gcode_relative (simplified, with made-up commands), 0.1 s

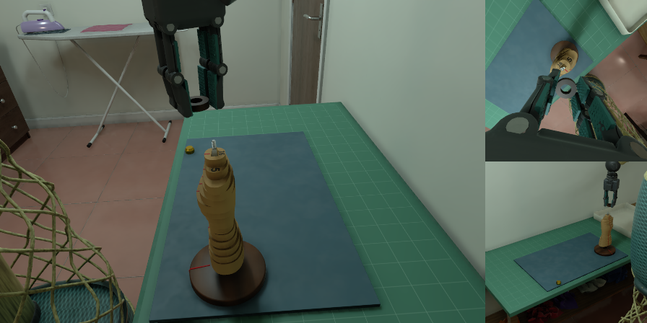R 620 -239 353, -1 1 -100, -90 -43 0, 31. Camera 653 -638 498, 5 84 -54, 99 -9 -5

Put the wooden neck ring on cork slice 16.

G91 G1 X3.4 Y-1.6 Z1.5 A-0.1 B0.0 C-0.3 S24.1
